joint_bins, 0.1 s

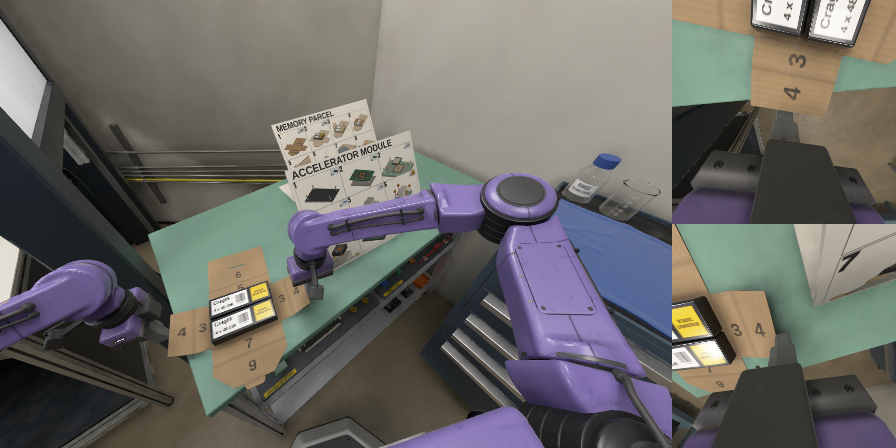R joints 106 26 70 105 -54 -83 89, 444 -30 891, -1 8 -100, 16 -98 -8, 0. L joints 142 73 30 124 -57 -84 -15, 414 306 892, 2 -8 -100, -99 -16 0, 0. Torso joints 708. Camera 129 -20 1427, 69 -17 -70, -24 -97 0

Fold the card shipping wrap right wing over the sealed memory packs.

128 131 132 129 131 132 124 1 131 132 130 128 133 128 125 0 128
